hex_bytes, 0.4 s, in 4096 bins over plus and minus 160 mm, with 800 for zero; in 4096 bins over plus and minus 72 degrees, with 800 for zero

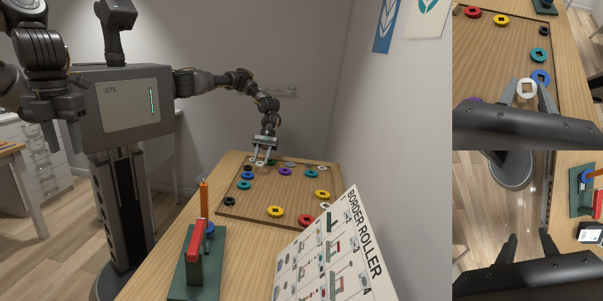R -363 223 528, 0 100 0, 100 0 -7, 45. L 156 483 1005, -29 68 -67, -92 0 40, 40. Camera 1377, 0 40 92, 100 -1 0

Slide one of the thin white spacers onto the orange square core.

800800800800800800980C5884E9D081F7FE7F6B8B
